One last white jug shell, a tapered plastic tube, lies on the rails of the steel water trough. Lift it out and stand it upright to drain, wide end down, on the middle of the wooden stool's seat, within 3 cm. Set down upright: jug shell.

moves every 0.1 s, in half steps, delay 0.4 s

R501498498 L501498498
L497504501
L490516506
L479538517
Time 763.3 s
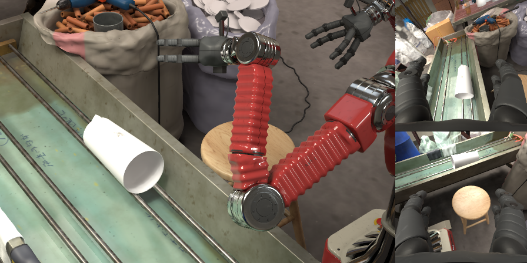C538 R592737649420551469470512595126t518426647i518574647m482574647r482426647e687769689 L496704590435540565576535554126t518574647i518426647m482426647r482574647e533743498

L467558527
L458576533
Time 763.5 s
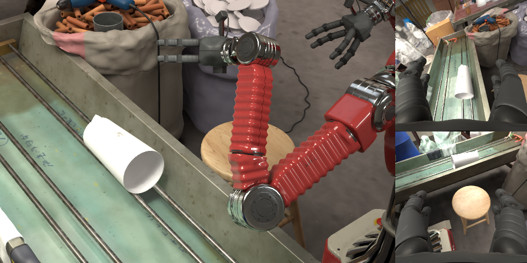C538 R592737649420551469470512595126t518426647i518574647m482574647r482426647e687769689 L496704590435540565576535554126t518574647i518426647m482426647r482574647e533743498

L452584537
L449592538
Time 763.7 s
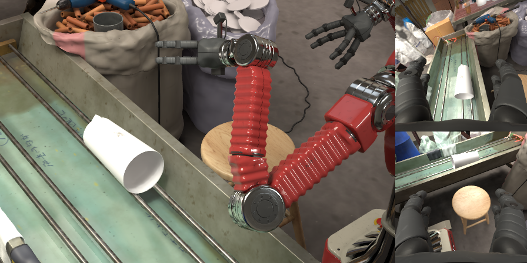C538 R592737649420551468470512595126t518426647i518574647m482574647r482426647e687769689 L494707591435540565576535554126t518574647i518426647m482426647r482574647e534744498

L449592538
L446594539
